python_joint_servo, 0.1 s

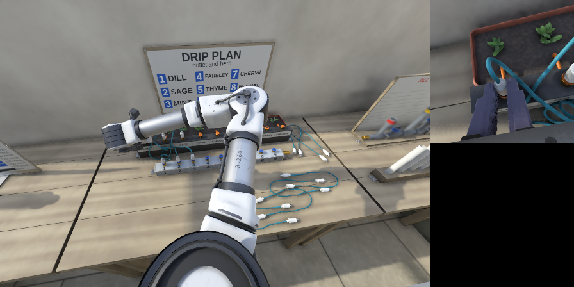R joints 30 105 -98 120 -127 79 -81, 761 208 109, 70 1 -71, 1 -100 -1, 12. Torso joints 582. Base. Head -9 46. Camera 249 -12 574, 68 -11 -72, -15 -99 0
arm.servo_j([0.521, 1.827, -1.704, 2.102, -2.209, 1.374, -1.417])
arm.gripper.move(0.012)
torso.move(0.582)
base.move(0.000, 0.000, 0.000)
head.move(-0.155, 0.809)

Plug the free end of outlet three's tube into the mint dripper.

arm.servo_j([0.521, 1.824, -1.702, 2.092, -2.192, 1.372, -1.428])
arm.gripper.move(0.000)
